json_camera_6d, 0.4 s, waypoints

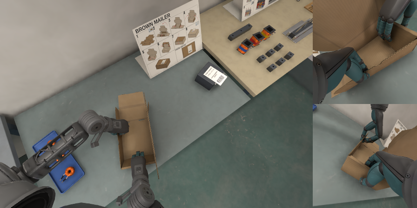R -87 293 738, 0 32 95, -18 -93 32, 34, tips 16 29 123, 21 78 125, 4 79 125, -13 78 121. L -181 146 778, -20 38 90, -96 9 -25, 0, tips 15 -31 123, 20 -42 123, 3 -44 123, -12 -44 120. Base. Head 26 69. Camera 1618, 0 -36 -93
{"right": {"position": [-0.087, 0.293, 0.738], "rotation": [-0.983, 0.174, -0.060, -0.184, -0.931, 0.315], "gripper": 0.034, "thumb": [0.016, 0.029, 0.123], "index": [0.021, 0.078, 0.125], "middle": [0.004, 0.079, 0.125], "ring": [-0.013, 0.078, 0.121]}, "left": {"position": [-0.181, 0.146, 0.778], "rotation": [0.179, 0.920, -0.348, -0.963, 0.091, -0.254], "gripper": 0.000, "thumb": [0.015, -0.031, 0.123], "index": [0.020, -0.042, 0.123], "middle": [0.003, -0.044, 0.123], "ring": [-0.012, -0.044, 0.120]}, "base": [0.000, 0.000, 0.000], "head": [0.452, 1.199]}

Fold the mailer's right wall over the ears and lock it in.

{"right": {"position": [-0.086, 0.298, 0.734], "rotation": [-0.983, 0.171, -0.066, -0.184, -0.920, 0.347], "gripper": 0.027, "thumb": [0.016, 0.032, 0.123], "index": [0.020, 0.072, 0.125], "middle": [0.004, 0.075, 0.125], "ring": [-0.013, 0.077, 0.121]}, "left": {"position": [-0.183, 0.152, 0.786], "rotation": [0.178, 0.919, -0.352, -0.962, 0.088, -0.258], "gripper": 0.000, "thumb": [0.018, -0.060, 0.111], "index": [0.019, -0.031, 0.117], "middle": [0.005, -0.038, 0.120], "ring": [-0.012, -0.042, 0.120]}, "base": [0.000, 0.000, 0.000], "head": [0.452, 1.199]}
